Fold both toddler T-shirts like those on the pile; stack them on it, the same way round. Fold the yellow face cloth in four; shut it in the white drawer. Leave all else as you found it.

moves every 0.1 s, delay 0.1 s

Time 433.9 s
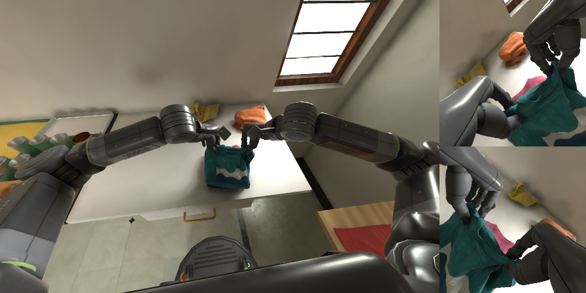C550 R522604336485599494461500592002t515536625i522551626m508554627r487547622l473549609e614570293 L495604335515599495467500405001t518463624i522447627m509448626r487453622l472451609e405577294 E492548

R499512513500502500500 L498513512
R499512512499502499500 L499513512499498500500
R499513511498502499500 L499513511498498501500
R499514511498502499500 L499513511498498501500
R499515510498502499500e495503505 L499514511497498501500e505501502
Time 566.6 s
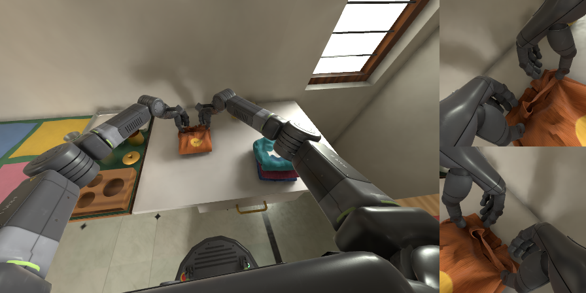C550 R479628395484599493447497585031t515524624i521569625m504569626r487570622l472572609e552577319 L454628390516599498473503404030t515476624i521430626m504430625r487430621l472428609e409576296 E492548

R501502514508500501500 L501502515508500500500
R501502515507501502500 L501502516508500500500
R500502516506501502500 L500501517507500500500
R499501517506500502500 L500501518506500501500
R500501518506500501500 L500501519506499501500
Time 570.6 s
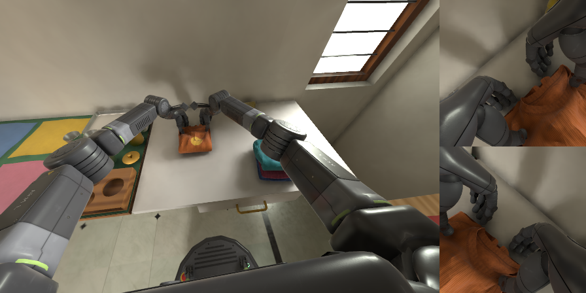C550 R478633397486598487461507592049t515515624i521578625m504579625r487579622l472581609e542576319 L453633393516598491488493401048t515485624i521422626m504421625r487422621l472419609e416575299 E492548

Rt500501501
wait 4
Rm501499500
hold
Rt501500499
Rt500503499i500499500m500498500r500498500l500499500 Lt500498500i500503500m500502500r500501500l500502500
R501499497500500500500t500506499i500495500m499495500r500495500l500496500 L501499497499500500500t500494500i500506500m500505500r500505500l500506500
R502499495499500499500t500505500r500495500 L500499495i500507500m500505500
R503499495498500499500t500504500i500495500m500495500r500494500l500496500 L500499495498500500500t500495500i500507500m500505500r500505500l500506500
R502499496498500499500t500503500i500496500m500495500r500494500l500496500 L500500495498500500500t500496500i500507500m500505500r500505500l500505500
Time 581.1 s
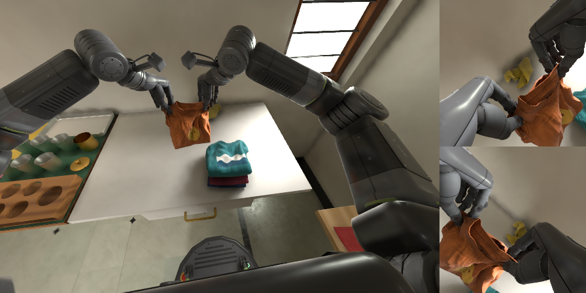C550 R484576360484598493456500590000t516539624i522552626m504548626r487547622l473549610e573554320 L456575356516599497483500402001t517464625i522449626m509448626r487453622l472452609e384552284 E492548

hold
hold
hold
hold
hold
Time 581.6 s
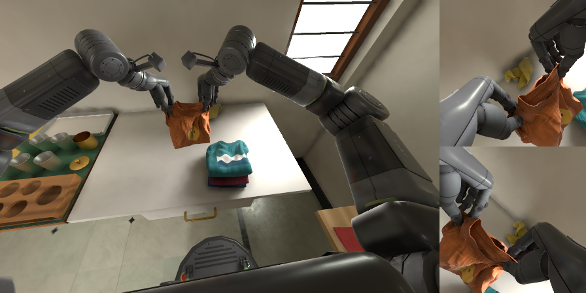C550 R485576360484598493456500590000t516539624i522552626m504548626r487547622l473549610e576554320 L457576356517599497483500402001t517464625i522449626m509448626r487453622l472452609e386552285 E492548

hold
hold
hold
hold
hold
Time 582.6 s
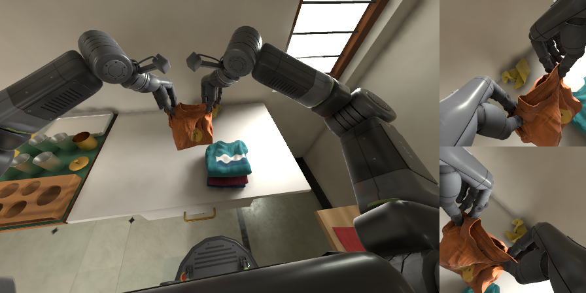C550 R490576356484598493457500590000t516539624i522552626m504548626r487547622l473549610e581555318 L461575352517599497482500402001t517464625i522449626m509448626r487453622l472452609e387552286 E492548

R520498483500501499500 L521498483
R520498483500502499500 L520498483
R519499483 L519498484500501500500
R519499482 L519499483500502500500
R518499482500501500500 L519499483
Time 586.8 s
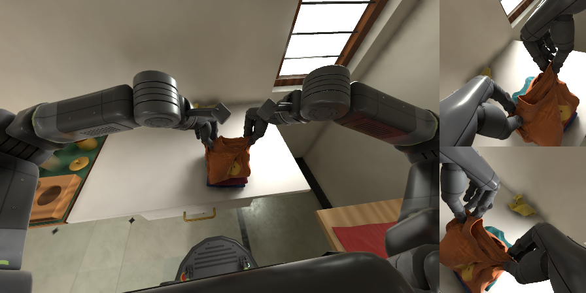C550 R521584327486599493456500590000t516539624i522552626m504548626r487547622l473549610e614559296 L493584324515599494466500406001t517464625i522449626m509448626r487453622l472452609e400554296 E492548

R499510509 L499510510
R498509514500502500500 L498509514500498500500
R498509517 L498509517
R498509518500502500500 L498509518500498500500
R498509517501502500500 L498509517
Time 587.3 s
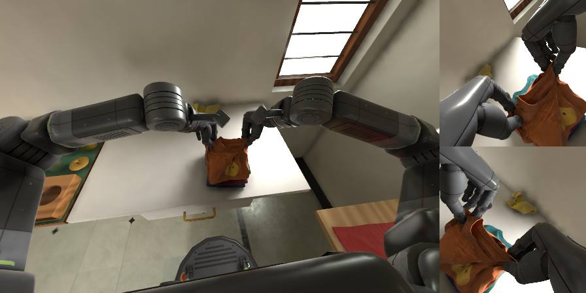C550 R521589333485599493458500591000t516539624i522552626m504548626r487547622l473549610e613562297 L492589330514599495469500405001t517464625i522449626m509448626r487453622l472452609e400557296 E492548

R499510515 L498510515501498500500
R499510513501502500500 L498511513
R499511513 L499511512500498499500e500504500
R498512512500502500500 L499511512
R498512512 L499512512500498500500
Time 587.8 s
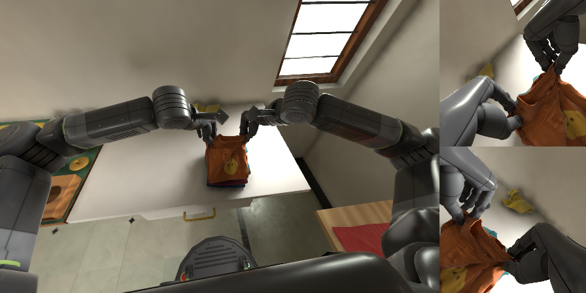C550 R521595341485599494461500592000t516539624i522552626m504548626r487547622l473549610e611565298 L492595338515599495471500404001t517464625i522449626m509448626r487453622l472452609e401560296 E492548

R498512512500502499500 L498513512
R499513512499502499500 L498513511499499500500
R499514511498502499500 L498513511498498500500
R499514510497502499500 L499514511498498501500
R498514510497502499500e495502505 L499515510497498501500
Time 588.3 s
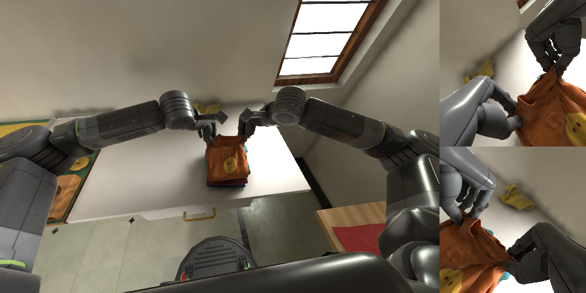C550 R520602347486599492464502593000t516539624i522552626m504548626r487547622l473549610e609568300 L492602344515599493474497403001t517464625i522449626m509448626r487453622l472452609e404563297 E492548

R498515509497501499500 L499515509497498501500
R499515508498501499500 L499515508497499501500
R499515506497501498500 L499515507497499501500
R499516506497501498500 L499516505497499500500
R498517505497501499500 L499517504497499500500
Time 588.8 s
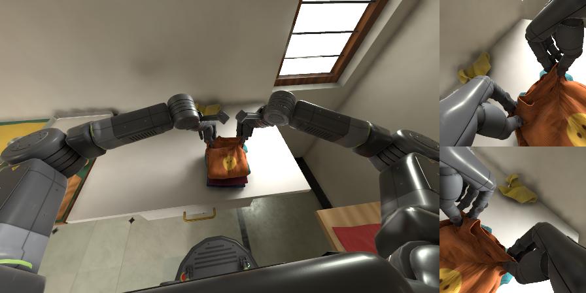C550 R520610351488598487466509594000t516539624i522552626m504548626r487547622l473549610e606570302 L491610349513598488477491403001t517464625i522449626m509448626r487453622l472452609e407567298 E492548

R499517504497501499500 L499517504497499501500
R499513502497501499500 L499514503497499501500
R499510501498501499500 L499510501
L499505500499500500500
R500501499
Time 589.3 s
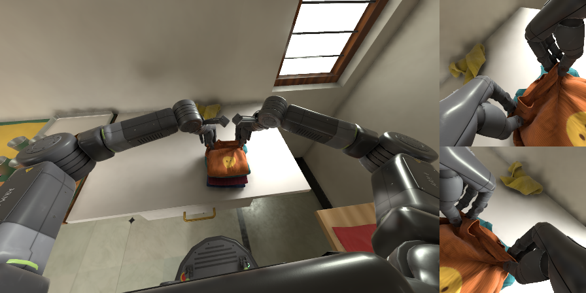C550 R520618353490598482467514594000t516539624i522552626m504548626r487547622l473549610e604572303 L491618350512598484478487403001t517464625i522449626m509448626r487453622l472452609e409570298 E492548

hold
hold
R499499499
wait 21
Rt505542475 Lt504456475i496525487
R499499500t504536480i497478489m501491493r500503500l499503500 L500499500t503462480i497521489m496511493r500497500l499497501
R499498501t501514493i499497497m500507499r500508500l496512501 L500499501t500484493i499503497m495497498r500488501l498487501
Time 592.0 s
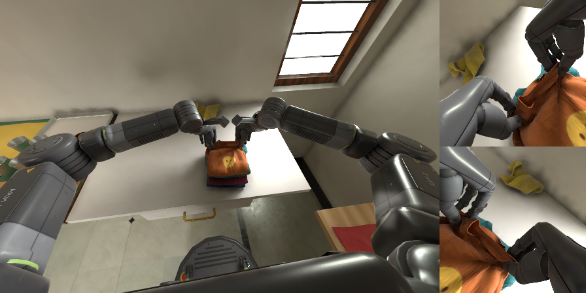C550 R520618353490598482467513594000t516539624i522552626m505548626r487547622l473550610e604572303 L491618351512598483478486403001t517464625i522449626m508448626r487453622l472451609e409570298 E492548

R499498502t499488500i499516499m499518500r498525502l498521501 L500498502501499500500t498509500i499483500m498483500r499479502l499475501
R499498503501501500500t498479501i499520499m498519500r499524500l501523500 L499498503t498518500i499478499m499479500r500480500l500479500
R498499503t498475501i499521498m498517499r501518500l502516499 L499498503t498522501i499478499m500480500r501487499
R498498502t499485500i500512499m499513499r502508499l502508499 L500498502t499514500i500488499m499490499r501491499l502493499
R498498502t500496500i500503500m499507500l500504499 L500498502501500500500t500504500i500497500m500497500r501493499e501496501
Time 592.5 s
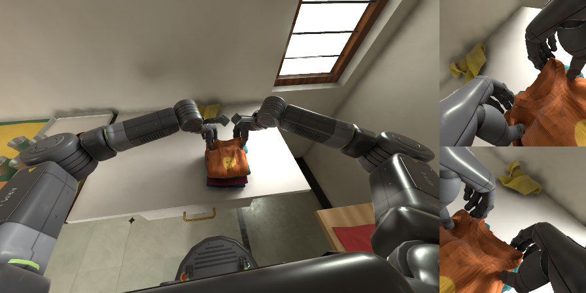C550 R519618355489598483468513594040t515518624i521576625m504571625r487574622l472575610e603572303 L491617352512598484479487403041t515481624i521424625m504425625r487430622l471427610e410570299 E492548

R499498502501500500500 L500498502r500495500l501496499
R499498502 L499498503501499499500
R499499502t500501500m500499500 L500499502i500501500
R498498502501501501500 L499499502
R498498502 L500499502501500500500
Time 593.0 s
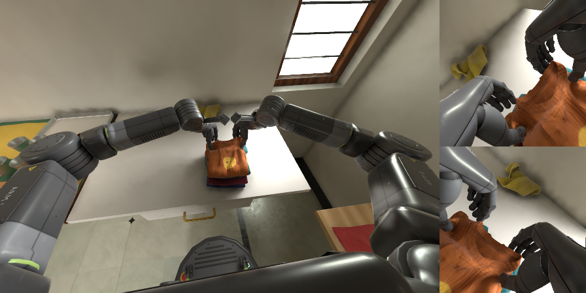C550 R519617357489598484468512594041t515519624i521575625m504574625r488575622l472577609e602573304 L492617354513598485479488403040t515481624i521425625m504425625r487425622l472423609e410569299 E492548

R499498502 L500498502
R499498502501500500500 L500498502501500500500
hold
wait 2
L499499499
hold
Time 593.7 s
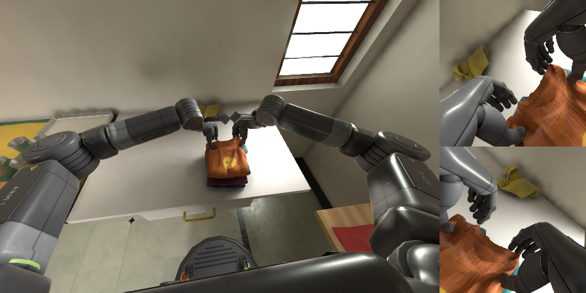C550 R519617358488598485469511594040t515519624i521575625m504574625r488575622l472577609e602573304 L492617355513598486479489403040t515481624i521426625m504425625r487425622l472423609e410569299 E492548

R500499502501500500500 L499499502501500500500
R500498505502500500500 L499498505502500499500
R499498508503500501500 L499498510503500499500
R499497511504500501500 L499497513504500499500
R499498513505500501500 L499498515505500499500
R499498514505500501500 L498498515505500499500
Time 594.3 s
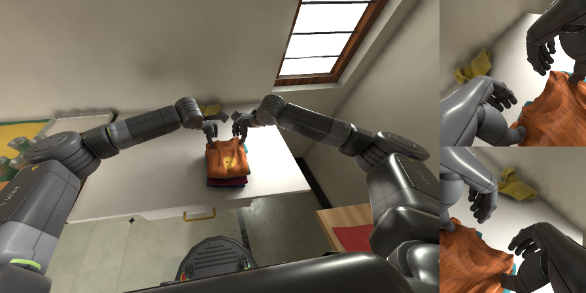C550 R519617362487599489469506595040t515519624i521575625m504574625r488575622l472577609e602573304 L492617360514599491479494402040t515481624i521426625m504425625r487425622l472423609e411569300 E492548

R499500515504500502500 L498500516505500499500
R499500517504500502500 L497500517505499499500
R499501518505500501500 L497501517505500499500
R499501518505500501500 L497501517505500499500
R499501514505500502500 L497501514504500499500
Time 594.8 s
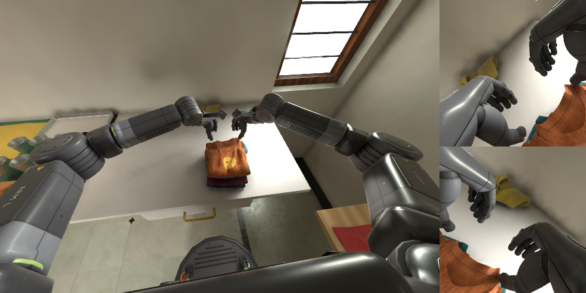C550 R519617371485599497468498595040t515519624i521575625m504574625r488575622l472577609e599575305 L491617369516599499479502402040t515481624i521426625m504425625r487425622l472423609e413571300 E492548

R500500511504500502500 L498501511504500499500
R500498507503500501500 L498498507504500499500
R500495504502499500500 L498496505503501499500e499496501
R500492503502499500500e501494502 L495492503
R501489503502498500500 L494489503501502500500
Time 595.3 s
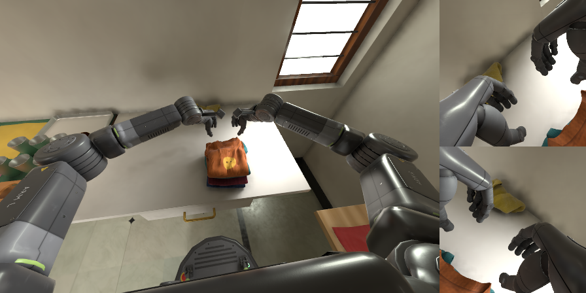C550 R519617376483598502468493594040t515519624i521575625m504574625r488575622l472577609e599574305 L490617374517598504479508403040t515481624i521426625m504425625r487425622l472423609e413570300 E492548

R501485502 L493484502501502500500
R501482501501498501500 L492482501501502500500
R501479501 L491480500501501499500
R502478501501499500500 L491478499501502499500
R501480500501499500500 L493479499
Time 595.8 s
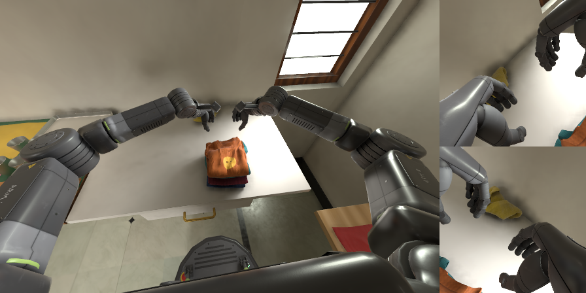C550 R520609377482598503465490593040t515519624i521575625m504574625r488575622l472577609e600570306 L487609376518598505476509403040t515481624i521426625m504425625r487425622l472423609e410566299 E492548

R500485499501499500500 L494484499501501500500
R499490499 L496491498
hold
hold
hold
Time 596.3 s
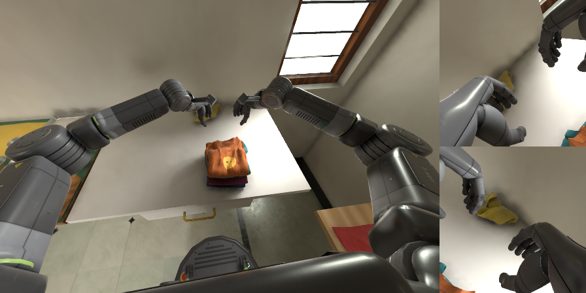C550 R520604378482598504464489593040t515519624i521575625m504574625r488575622l472577609e601569306 L485604375518598506475510404040t515481624i521426625m504425625r487425622l472423609e408564299 E492548

B502503500
B507513501
R498499499 B513527501
B519539502
B522544502
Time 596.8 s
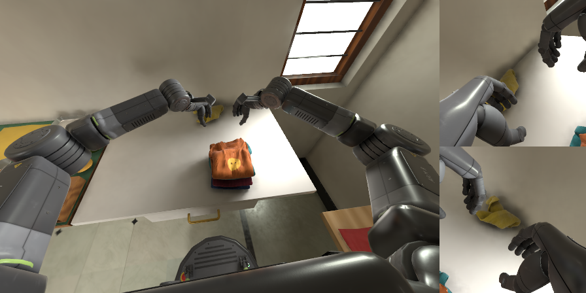C550 R518604378481598504464489593040t515519624i521575625m504574625r488575622l472577609e598569307 L483604376517598506475510404040t515481624i521426625m504425625r487425622l472423609e405565299 E492548

B521543503
B517534502
L507497497 B510520501
hold
hold
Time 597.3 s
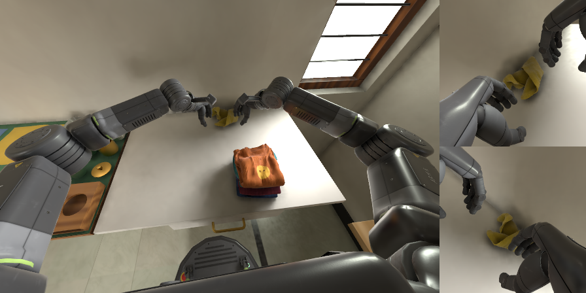C550 R521604377482598504464490593040t515519624i521575625m504574625r488575622l472577609e604569304 L486604375518598506475510404040t515481624i521426625m504425625r487425622l472423609e411564298 E492548

hold
hold
hold
hold
hold
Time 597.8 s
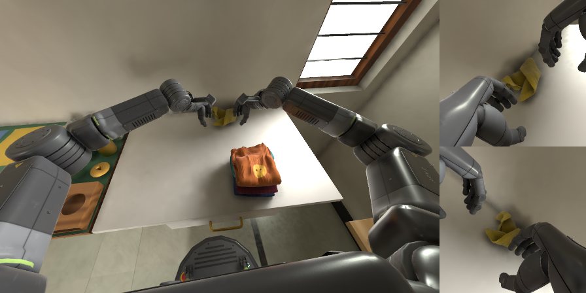C550 R520604378482598504464490593040t515519624i521575625m504574625r488575622l472577609e601569306 L485604376518598506475510404040t515481624i521426625m504425625r487425622l472423609e408564299 E492548

hold
hold
hold
hold
R503497499501497499500 L498501502501502501500
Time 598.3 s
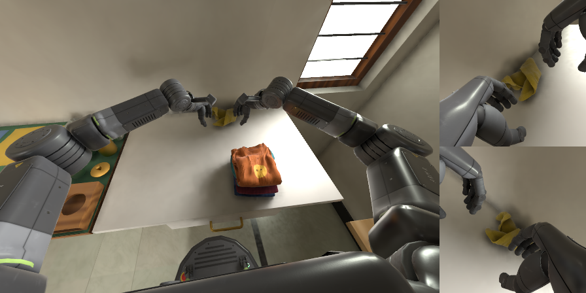C550 R520604378482598504464489593040t515519624i521575625m504574625r488575622l472577609e601569306 L485604376518598506475510404040t515481624i521426625m504425625r487425622l472423609e408564299 E492548

R508495498502495497500 L497504506502504502500
R514492498504491496500 L495508511503506504500
R517491497505489495500 L495510514504508506500
R520490497505487495500 L494511516504509506500
R520490497505487494500 L494510515505509506500
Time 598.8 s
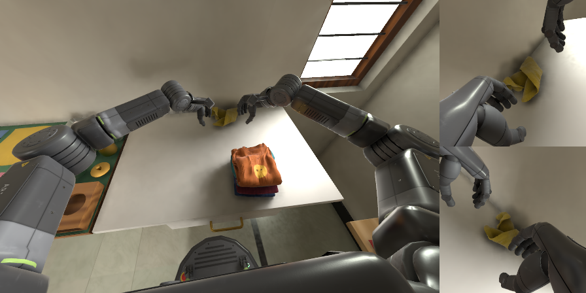C550 R527601377488599508450487585040t515519624i521575625m504574625r488575622l472577609e606567302 L483608382511599509463512408040t515481624i521426625m504425625r487425622l472423609e411565300 E492548

R516492498504490495500 L494508512504508505500
R511494498503493497500 L496506509503506504500
R506496498501496498500 L497503505
hold
hold
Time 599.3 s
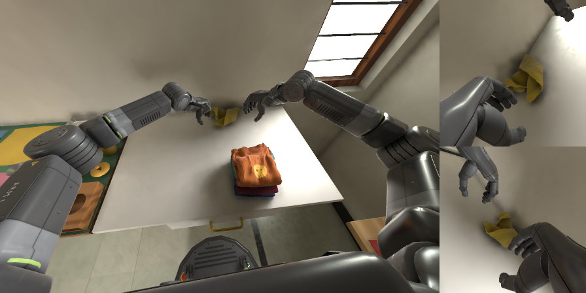C550 R533599377492599511440486579040t515519624i521575625m504574625r488575622l472577609e609565300 L481611386506599512455514412040t515481624i521426625m504425625r487425622l472423609e413566301 E492548

hold
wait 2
L501500502500499500500t500501500i500499500m500499500r500499500l500499500
L504502506500496500500
L508505511499493500500
L509507513499491501500
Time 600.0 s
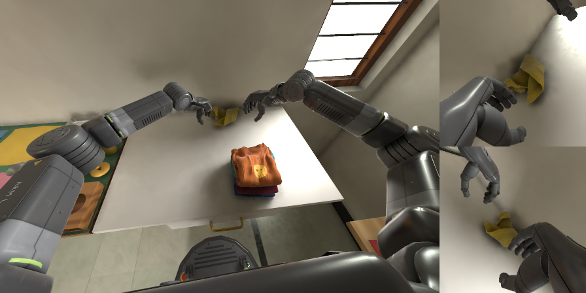C550 R533599377492599511440486579040t515519624i521575625m504574625r488575622l472577609e609565300 L482612388506599512458514410042t515482624i521425625m504425625r487424622l472422609e417566302 E492548

L510508514499490501500
L509509514499490500500
L508510513499490500500
L507511512499490501500
L507511511499490501500
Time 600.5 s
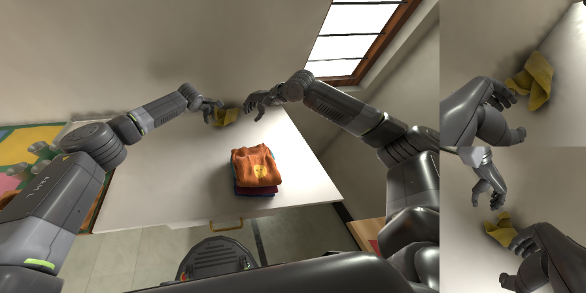C550 R533599377492599511440486579040t515519624i521575625m504574625r488575622l472577609e609565300 L487617395503599510474511404042t515482624i521425625m504424625r487424622l472422609e431568305 E492548

L507511510499490500500
L506512509500492500500
L505513508500494500500
L504515507
L504516505
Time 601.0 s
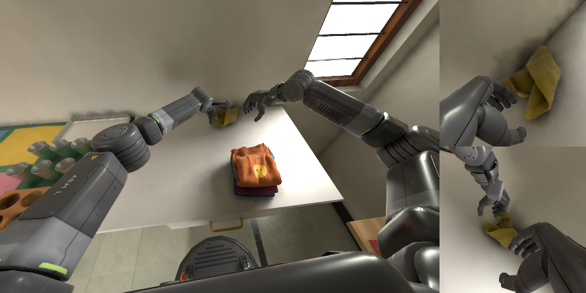C550 R533599377492599511440486579040t515519624i521575625m504574625r488575622l472577609e609565300 L490624401502600509487509401042t515482624i521425625m504424625r487424622l472422609e445569306 E492548

L504517504
L504516503
L503514502
L501510500
L500505499
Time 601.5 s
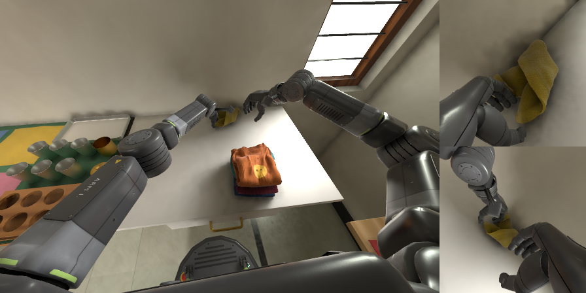C550 R533599377492599511440486579040t515519624i521575625m504574625r488575622l472577609e608565300 L492633403502600508487509401042t515482624i521425625m504424625r487424622l472422609e457572304 E492548

hold
hold
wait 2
Lt500497500i500502500m500503500r500503500l500503500
Lt500495500i500504500m500505500r500505500l500505500
Li500504500m500505500r500505500l500505500
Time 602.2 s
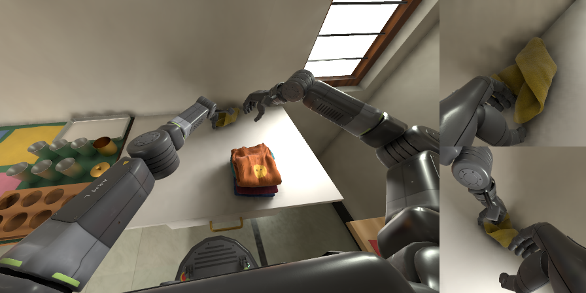C550 R533599377492599511440486579040t515519624i521575625m504574625r488575622l472577609e608565300 L492634403502600509487509401041t515481624i521426625m504426625r487425622l472423609e459572303 E492548

Lt500495500i500504500m500505500r500505500l500505500
Lt500496500i500504500m500505500r500505500l500505500
Lt500496500i500504500m500505500r500505500l500505500
Lt500496500i500504500m500505500r500505500l500505500
Lt500495500i500504500m500505500r500505500l501505500
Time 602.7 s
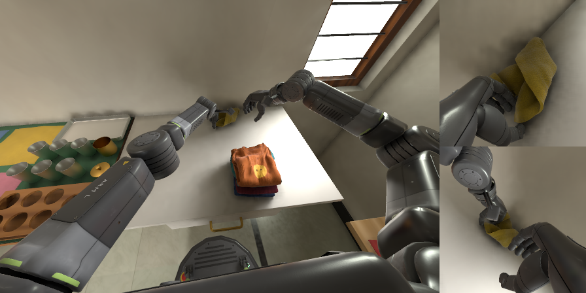C550 R533599377492599511440486579040t515519624i521575625m504574625r488575622l472577609e608565300 L492634403502600509487509401028t515476624i521432625m504434625r487433622l472431609e459572303 E492548

Lt500495500i500504500m500505500r500505500l501505500
Lt500495500i500504500m500505500r500505500l500505500
Lt500495500i500505500m500505500r500506500l500505500
Lt500495500i500505500m500505500r500506500l500505500
Lt500495500i500505500m500505500r500506500l500505500
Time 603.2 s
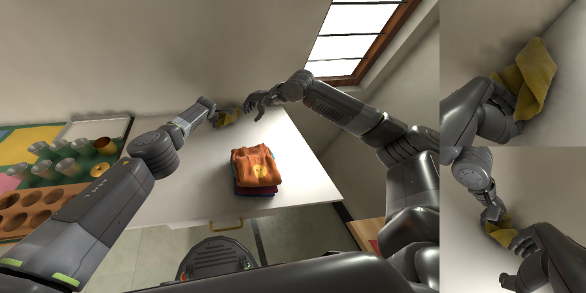C550 R533599377492599511440486579040t515519624i521575625m504574625r488575622l472577609e608565300 L492634403502600509487509401015t515470625i521438625m504441626r487441622l472439609e459572303 E492548

Lt500494500i500505500m500506500r500506500l500505500
Lt500494500i500505500m500506500r500506500l500505500
Lt500494500i500505500m500506500r500506500l500505500
Lt500494500i500506500m500506500r500506500l500505500
Lt500493499i500506499m500505499l500505500
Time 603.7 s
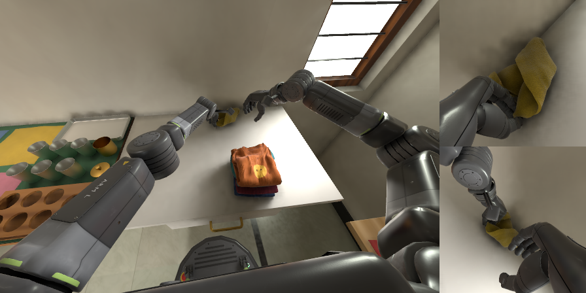C550 R533599377492599511440486579040t515519624i521575625m504574625r488575622l472577609e608565300 L492634403502600509487509401001t515463625i521445626m504449626r487450622l472447609e459572303 E492548

Lt500491499i500507499
Lt500491499
Lt502480493i499511496m500504498
Lt504464482i498521491m501509495
Lt507453471i497528486m501512493
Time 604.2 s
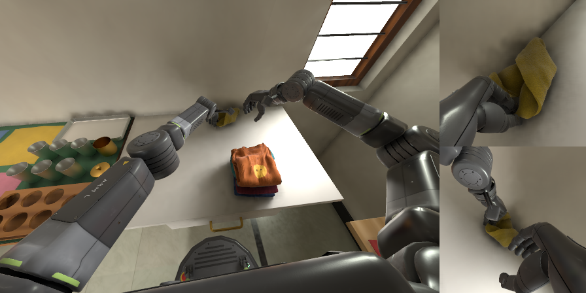C550 R533599377492599511440486579040t515519624i521575625m504574625r488575622l472577609e608565300 L492634403502600509487509401000t515461626i521446627m504454625r487454622l472451609e459572303 E492548

hold
L499498498
Lt506458473i497530485
hold
hold
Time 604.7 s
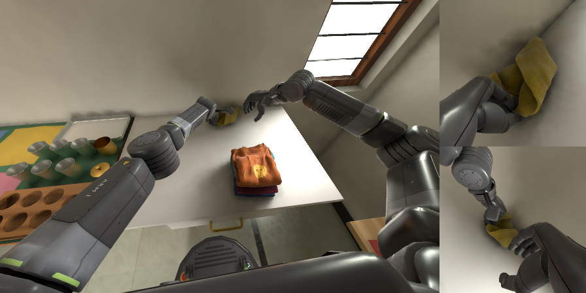C550 R533599377492599511440486579040t515519624i521575625m504574625r488575622l472577609e608565300 L492634403502600509487509401000t516457624i522444627m505459622r487454622l472451609e460572303 E492548

hold
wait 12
L499493497
L498488495
L497481493
L496478491e469491506
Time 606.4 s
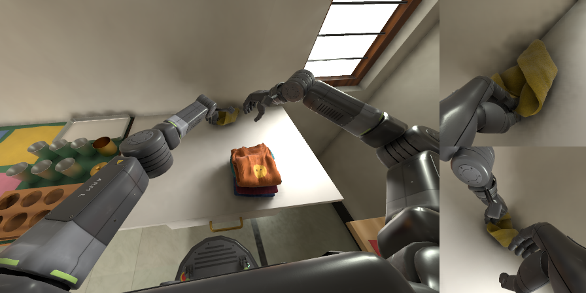C550 R532599377492599511440486579040t515519624i521575625m504574625r488575622l472577609e608565300 L492630402501600509487509401000t516457624i522444627m505459622r487454622l472451609e451571305 E492548

L497475489501501501500
L496476488501502501500
L496477488502503501500
L494477488503504501500
L493477487503504502500
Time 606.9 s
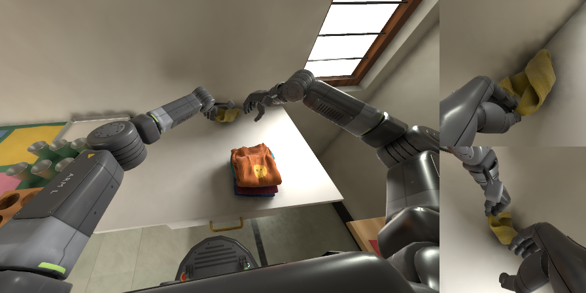C550 R533599377492599511440486579040t515519624i521575625m504574625r488575622l472577609e609565300 L490619398500599512484512402000t516457624i522444627m505459622r487454622l472451609e436566306 E492548

L491478486503504502500
L491478486503504502500
L491480486503504501500
L492483487502503501500
L493487490502502501500
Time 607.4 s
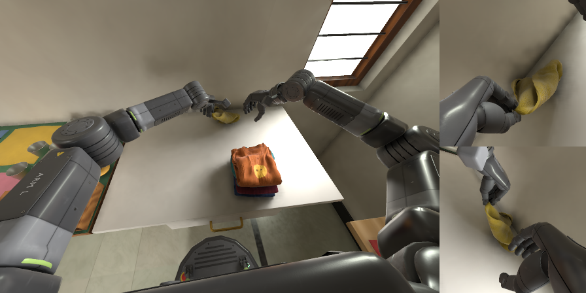C550 R533599377492599511440486579040t515519624i521575625m504574625r488575622l472577609e609565300 L486609392498598518477517404000t516457624i522444627m505459622r487454622l472451609e424563305 E492548

L496493494
L498497497
hold
hold
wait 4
R500497497499500502500t500495500i500505500m500505500r500505500l501505500 L497492496501502501500
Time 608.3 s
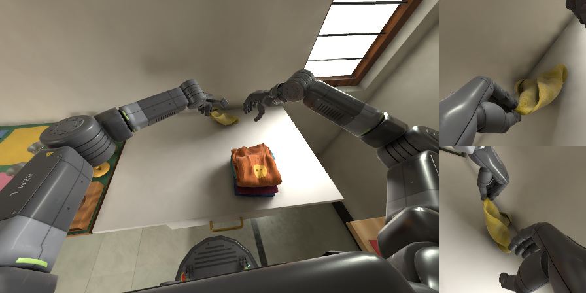C550 R533599377492599511440486579040t515519624i521575625m504574625r488575622l472577609e609565300 L485607390497598518476517404000t516457624i522444627m505459622r487454622l472451609e422562304 E492548

R501496496498501504500t500489500i500510500m500511500r500511500l501510500 L494483493502503501500e489489498
R502494494496502507500t500484500i500515500m500516500r500515500l500515499 L491471489504505502500
R503492492494503509500t500484500i500515500m500516500r500515499l500514497 L490464486505506504500
R504491491493503510500 L489460483506506504500
R504492491493503510500l500503499 L489459483505506504500
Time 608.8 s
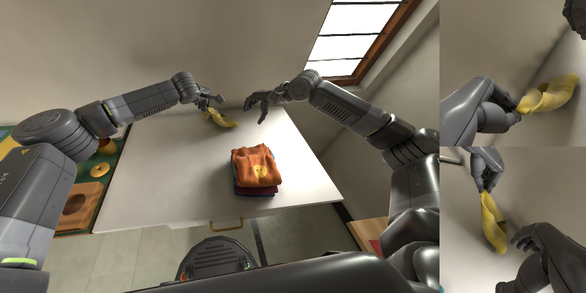C550 R534596374480598503444486582077t515501625i521593625m504593626r488593621l473593608e612565297 L482594386494597526468522408000t516456624i522444627m505459622r487454622l472451609e413555302 E492548

R504492491494503510500r500502500 L489460483505507504500
R503492491494503510500i500501500 L490461482505507504500e481478491
R503491491494504510500 L491460481506507504500
R502491491494504511500 L492460481506506504500
R502490490494504511500 L493461480506506503500
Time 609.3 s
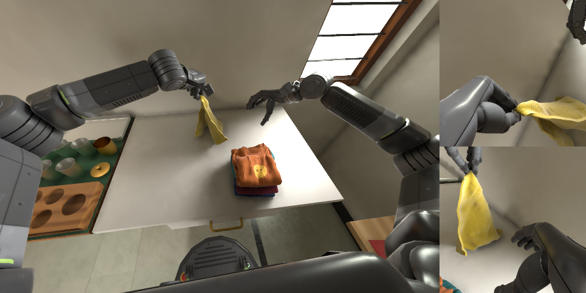C550 R535593370463593495452485586080t515499624i521594625m504594626r488595621l472596607e616566293 L477574378491593536456529415000t516456624i522444627m505459622r487454622l472451609e403545297 E492548

R503489490494505512500 L493462479506506503500
R502490490494505512500 L493462478506506503500
R502490490494506513500 L493461477506506503500e485481487
R502490490495506513500 L494462477506507503500e486480486
R503490489495506513500e510498486 L494461477506506503500
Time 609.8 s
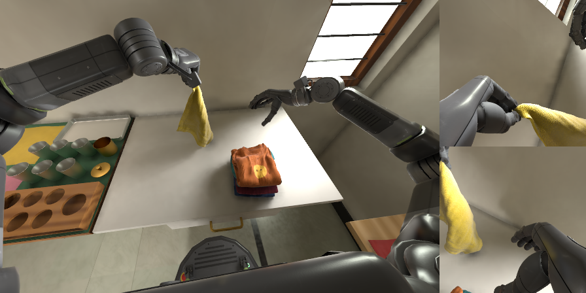C550 R536588365443582491464485592080t515499624i521594625m504594626r488595621l472596607e620566286 L474556368491588547445535424000t516456624i522444627m505459622r487454622l472451609e396537291 E492548

R502493489494505513500e510499486 L495464479506506503500
R502492490494505514500 L495461481507506502500
R500495490495506515500 L496465482506505502500
R499495490495507516500 L495464483507504502500
R498496489495507516500 L496465484507504502500
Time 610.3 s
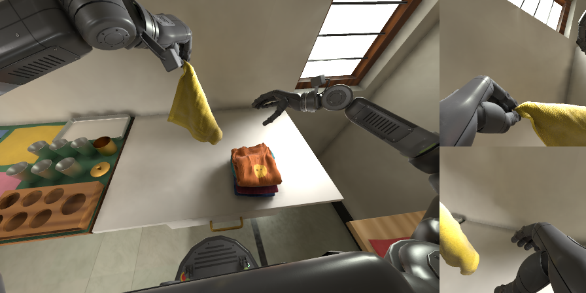C550 R536584360424564491477486596080t515499624i521594625m504594626r488595621l472596607e625565279 L472537359491582557437540433000t516456624i522444627m505460622r487454622l472451609e391529285 E492548

R497497489495506515500 L497467486506504502500
R496498491496504513500 L497473488505504502500
R497499494497503510500 L498480491504503501500
R498499497498502506500 L498489495
R499499498499501502500 L499495498
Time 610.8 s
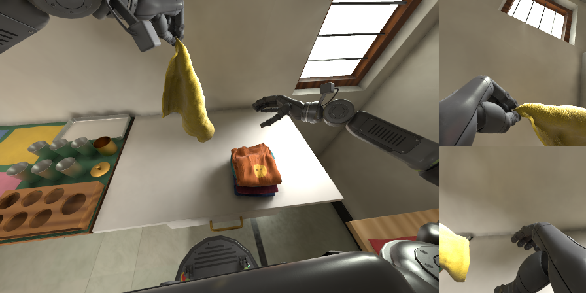C550 R535583357412547493487489599080t515499624i521594625m504594626r488595621l472596607e627565274 L471525354493576564433544440000t516455624i522444627m505460622r487454622l472451609e389526283 E492548

hold
R499499499
hold
L499499499501500500500
B500505500
